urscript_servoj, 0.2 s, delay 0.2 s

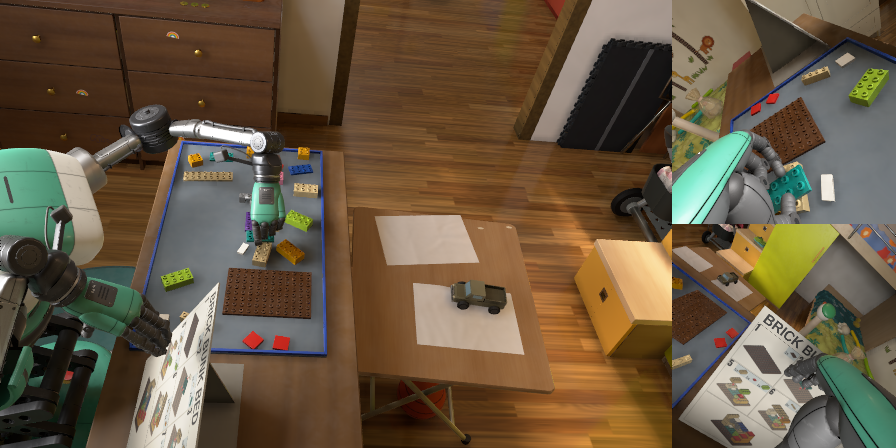R joints 160 62 -67 118 -75 112 -120, 423 -206 1032, 0 0 -100, 100 0 0, 96, tips 15 -12 123, 21 106 124, 4 106 125, -13 107 122, -28 104 102. L joints 128 54 -82 85 124 -84 -49, 605 195 840, -3 1 -100, -10 99 1, 11, tips 17 -28 108, 18 -63 108, 6 -45 63, -10 -42 56, -22 -42 51. Torso joints 25. Base. Camera 648 -717 1821, 10 70 -71, 99 -3 11
servoj([2.7854, 1.0851, -1.1780, 2.0674, -1.3052, 1.9543, -2.1009]) # right
rq_move(0) # right
set_thumb([0.015, -0.012, 0.123]) # right
set_index([0.021, 0.106, 0.124]) # right
set_middle([0.004, 0.106, 0.125]) # right
set_ring([-0.013, 0.107, 0.122]) # right
set_little([-0.028, 0.104, 0.102]) # right
servoj([2.2414, 0.9428, -1.4362, 1.4854, 2.1581, -1.4668, -0.8518]) # left
rq_move(226) # left
set_thumb([0.017, -0.028, 0.108]) # left
set_index([0.018, -0.063, 0.108]) # left
set_middle([0.006, -0.045, 0.063]) # left
set_ring([-0.010, -0.042, 0.056]) # left
set_little([-0.022, -0.042, 0.051]) # left
set_torso([0.025])
set_base([0.000, 0.000, 0.0000])

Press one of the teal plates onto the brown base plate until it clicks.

servoj([2.7830, 1.0858, -1.1794, 2.0696, -1.3058, 1.9520, -2.0998]) # right
servoj([2.2180, 0.7335, -1.4611, 1.4096, 2.1528, -1.4062, -0.8478]) # left
rq_move(255) # left
set_thumb([0.018, -0.034, 0.103]) # left
set_index([0.020, -0.053, 0.104]) # left
set_ring([-0.011, -0.042, 0.056]) # left
set_base([0.000, 0.000, -0.0002])
